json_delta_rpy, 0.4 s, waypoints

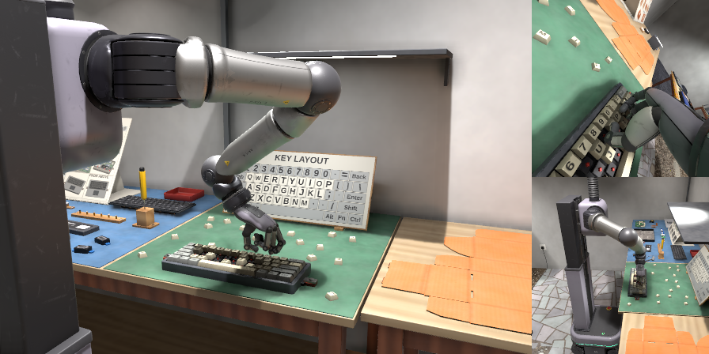R 358 -206 37, 0 0 -100, 4 -100 0, 12, tips 14 22 90, 14 57 91, 5 36 58, -8 34 51. Base. Camera -497 -587 421, 89 39 -22, 40 -92 -1

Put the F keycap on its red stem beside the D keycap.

{"arm": {"position": {"x": 62.1, "y": -49.9, "z": 4.7}, "rotation": {"roll": -0.3, "pitch": 0.0, "yaw": 29.7}, "grip": 0.16, "thumb": {"thumb_x": 0.1, "thumb_y": -0.2, "thumb_z": 0.0}, "index": {"index_x": -0.7, "index_y": 0.3, "index_z": -0.1}, "middle": {"middle_x": 0.0, "middle_y": 0.1, "middle_z": 3.5}, "ring": {"ring_x": 0.0, "ring_y": -1.0, "ring_z": 4.0}}, "base": {"forward": 0.0, "left": 0.2, "turn_left": 0.0}}
